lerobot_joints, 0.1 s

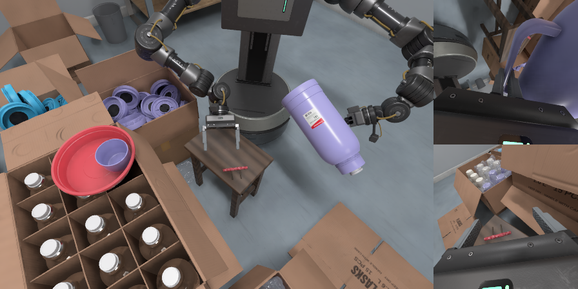R joints 76 24 -114 101 0 -62 -74, 650 -78 544, 86 21 -47, 23 -97 0, 110. L joints 55 61 -61 90 -60 34 -19, 503 304 579, 4 -83 -55, 65 -40 64, 9. Torso joints 401. Camera 1130 5 1277, -55 -12 -83, -19 98 -1
{"right_j1.pos": 76.2, "right_j2.pos": 24.3, "right_j3.pos": -114.4, "right_j4.pos": 100.7, "right_j5.pos": 0.4, "right_j6.pos": -61.7, "right_j7.pos": -74.1, "right_grip.pos": 100, "left_j1.pos": 55.2, "left_j2.pos": 61.3, "left_j3.pos": -61.4, "left_j4.pos": 89.8, "left_j5.pos": -60.3, "left_j6.pos": 34.3, "left_j7.pos": -19.0, "left_grip.pos": 8, "t1.pos": 400.5}

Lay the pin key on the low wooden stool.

{"right_j1.pos": 77.0, "right_j2.pos": 30.2, "right_j3.pos": -104.3, "right_j4.pos": 104.0, "right_j5.pos": -15.0, "right_j6.pos": -61.0, "right_j7.pos": -67.9, "right_grip.pos": 100, "left_j1.pos": 51.5, "left_j2.pos": 58.8, "left_j3.pos": -58.2, "left_j4.pos": 100.2, "left_j5.pos": -54.9, "left_j6.pos": 21.2, "left_j7.pos": -6.4, "left_grip.pos": 0, "t1.pos": 400.7}
